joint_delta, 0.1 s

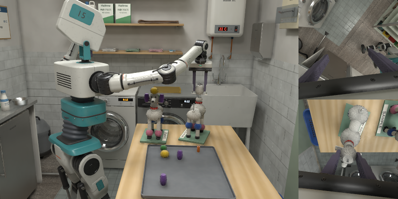R joints 102 46 -71 52 -97 108 152, 580 -431 284, 15 9 -99, -56 83 -1, 50. L joints 153 -6 112 74 27 99 120, 350 477 437, 0 0 -100, 0 -100 0, 128. Torso joints 391. Base. Camera -689 -1346 621, 66 71 -25, 73 -68 1

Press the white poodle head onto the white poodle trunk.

R484513502525503489511482 L500501500499500500500500 B500500500
